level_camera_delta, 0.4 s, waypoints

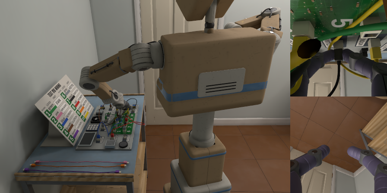R 438 541 1277, -7 98 16, -89 0 -45, 26, tips 0 -21 146, 0 21 147. L -169 737 1307, 6 68 74, -100 0 8, 6, tips 0 12 145, 0 -11 146. Base. Camera 772, -2 45 89, 100 5 0

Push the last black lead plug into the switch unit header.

R500500500500500500501t500499500i500501500 L500501500500500500521t500509501i500489501 B500500500
